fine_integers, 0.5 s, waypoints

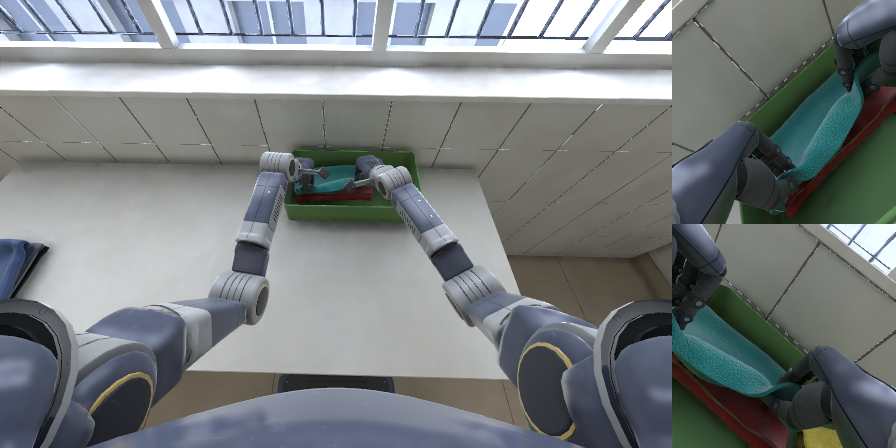R 673 -80 858, 28 12 -95, 93 23 30, 5, tips 17 35 125, 21 55 127, 4 56 126, -13 48 123, -28 49 109. L 645 87 860, 4 -6 -100, -98 19 -5, 3, tips 15 -32 125, 22 -50 125, 4 -50 125, -12 -45 121, -28 -49 109. Base. Head 0 58. Camera 104 0 1487, 53 0 -85, 0 -100 0
67260,-7964,85774,18232,23390,4025,482,1732,3533,12495,2099,5470,12655,426,5560,12600,-1302,4848,12264,-2764,4879,10881,64456,8731,86042,19904,-24164,1108,286,1541,-3215,12491,2158,-4973,12549,350,-5027,12482,-1215,-4464,12097,-2764,-4890,10932,0,0,0,1,10105

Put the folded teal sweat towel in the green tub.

65620,-8006,83713,18342,23513,3889,33,1925,6945,10844,1957,3340,11727,480,4453,12053,-1264,4775,12124,-2761,4875,10881,62995,8678,84062,19716,-23386,-244,0,1941,-6822,10886,1856,-2974,11579,499,-4184,12038,-1168,-4286,12005,-2750,-4917,10931,0,-1,1,8,10108
